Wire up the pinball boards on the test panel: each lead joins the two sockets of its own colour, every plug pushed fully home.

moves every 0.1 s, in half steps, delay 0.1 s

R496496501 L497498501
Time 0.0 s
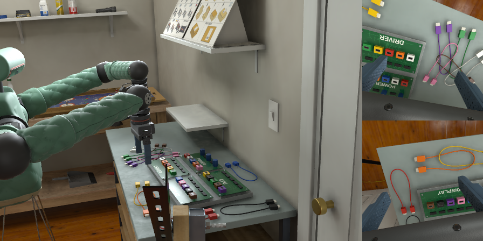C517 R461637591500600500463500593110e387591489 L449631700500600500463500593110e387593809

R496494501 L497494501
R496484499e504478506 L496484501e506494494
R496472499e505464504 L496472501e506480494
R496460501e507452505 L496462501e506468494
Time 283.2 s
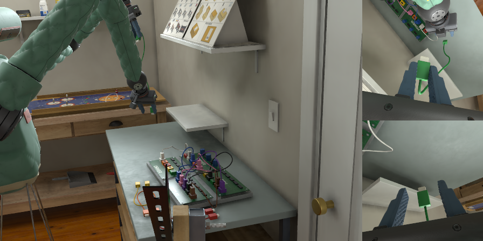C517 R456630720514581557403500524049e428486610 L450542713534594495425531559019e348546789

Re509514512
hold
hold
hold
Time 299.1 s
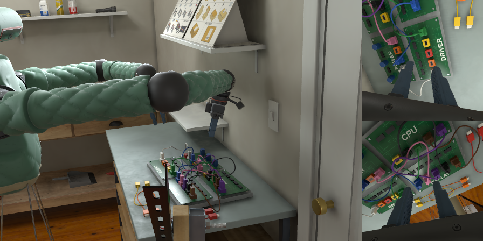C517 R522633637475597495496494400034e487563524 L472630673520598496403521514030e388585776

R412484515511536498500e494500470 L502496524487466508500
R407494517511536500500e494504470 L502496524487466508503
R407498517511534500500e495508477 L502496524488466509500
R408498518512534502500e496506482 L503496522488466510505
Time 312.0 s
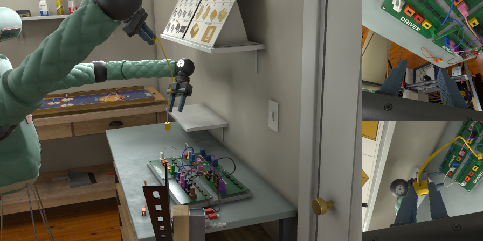C517 R472542665558575533466559427019e460500522 L487624696474580446580487441050e386586778

R507496509497498497500e511508523 L513492453502484518500e542496473
R502496505 L507494469500488513500
R500498500501500498500 L500498483500494506500
hold
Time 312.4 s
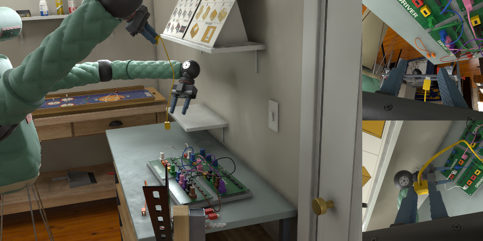C517 R474542668560574531468558425019e460499526 L490624686469577444588500452050e392585773

R495498496 L497496497
hold
hold
hold
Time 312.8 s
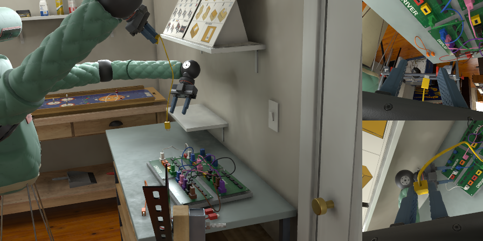C517 R474542668560573532469558425019e460499526 L490623686470577443588500453050e393585773

R499498496
R499498496
hold
hold
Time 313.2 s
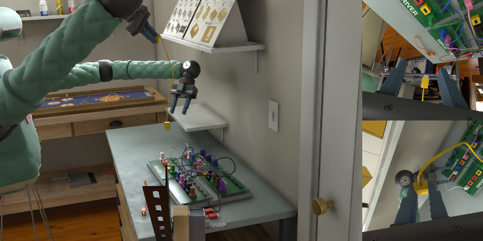C517 R474542668560573532469558425019e460499525 L490623686470577443588500453050e393585773

hold
L493500483500498500500
L489502464500496500500
L487506442500494500500
L481508423500492500500
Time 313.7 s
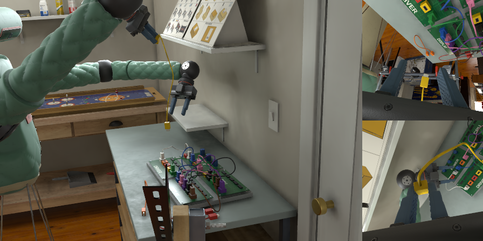C517 R474542668560573532469558425019e460499525 L488624681471577443589500454050e394585773

L479510416500490500500
L480510419500490500500
L484506437500492500500
L488504457500494500500
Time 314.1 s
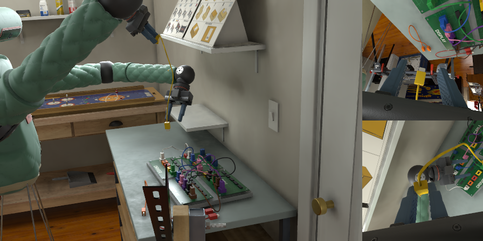C517 R474542668560573532469558425019e460499525 L485626666474577441592500460050e396587771

L493502478
hold
hold
hold
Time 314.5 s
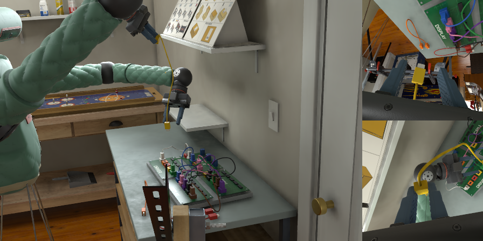C517 R474542668560573532469558425019e460499526 L483627660476577440593500462050e397587770

L493496489501500496500
L488496479503500492494
L486498469505500491500
L484498462505500491490
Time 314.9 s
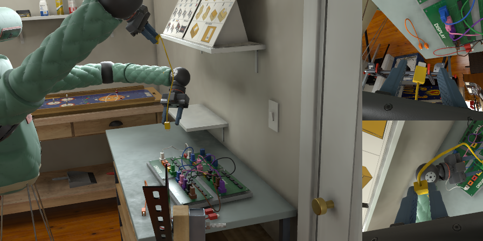C517 R474542668560573532469558425019e460499526 L482627657479579442593497462048e397586770

L486498467
L491498478501500498496
L495498485
hold
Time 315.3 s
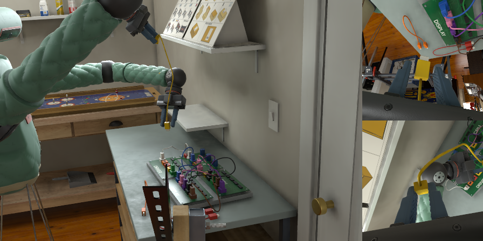C517 R474542668560573532469558425019e460499526 L480628652481580443592495462036e398586770

hold
L497496497500500500464
L497496497
hold
